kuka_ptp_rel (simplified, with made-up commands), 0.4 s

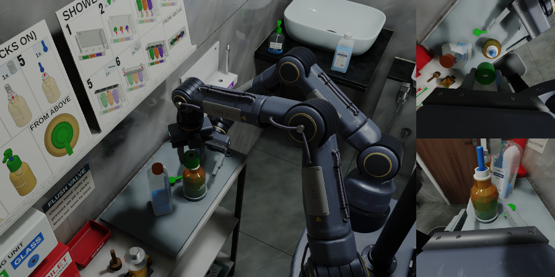R joints 0 59 -14 78 60 75 43, 544 -54 79, -7 91 -40, 100 8 1, 88. L joints -55 53 -57 71 23 78 142, 525 34 220, 0 -1 -100, -68 -73 0, 43. Torso joints 542. Base. Camera 100 729 1098, 34 -63 -70, -88 -48 1

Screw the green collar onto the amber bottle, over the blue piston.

R: PTP_REL {A1 -0.04, A2 0.00, A3 0.01, A4 0.07, A5 0.03, A6 -0.06, A7 -0.02}
L: GRIP(40.6)
